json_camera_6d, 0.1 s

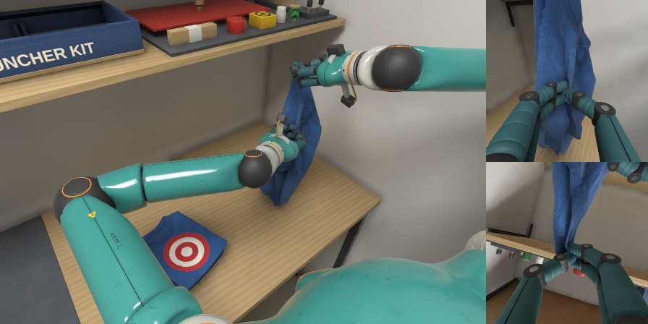R 135 -215 670, -48 -27 83, -77 59 -25, 0, tips 0 6 141, 12 8 144, -12 9 145. L 131 -75 752, 47 -38 80, 87 35 -35, 0, tips 0 5 146, 12 -5 147, -12 -6 147. Base. Camera 738, 3 -76 -65
{"right": {"position": [0.135, -0.215, 0.670], "rotation": [0.428, 0.756, 0.495, -0.766, 0.594, -0.245], "gripper": 0.000, "thumb": [0.000, 0.006, 0.141], "index": [0.012, 0.008, 0.144], "middle": [-0.012, 0.009, 0.145]}, "left": {"position": [0.131, -0.075, 0.752], "rotation": [0.147, -0.856, -0.495, 0.869, 0.351, -0.350], "gripper": 0.000, "thumb": [0.000, 0.005, 0.146], "index": [0.012, -0.005, 0.147], "middle": [-0.012, -0.006, 0.147]}, "base": [0.000, 0.000, 0.000]}

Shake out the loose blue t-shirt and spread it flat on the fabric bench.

{"right": {"position": [0.135, -0.215, 0.670], "rotation": [0.428, 0.756, 0.495, -0.766, 0.594, -0.246], "gripper": 0.000, "thumb": [0.000, 0.027, 0.126], "index": [0.012, -0.009, 0.135], "middle": [-0.012, -0.013, 0.134]}, "left": {"position": [0.128, -0.074, 0.750], "rotation": [0.141, -0.857, -0.495, 0.873, 0.343, -0.346], "gripper": 0.000, "thumb": [0.000, -0.028, 0.123], "index": [0.012, 0.019, 0.133], "middle": [-0.012, 0.019, 0.133]}, "base": [0.000, 0.000, 0.000]}
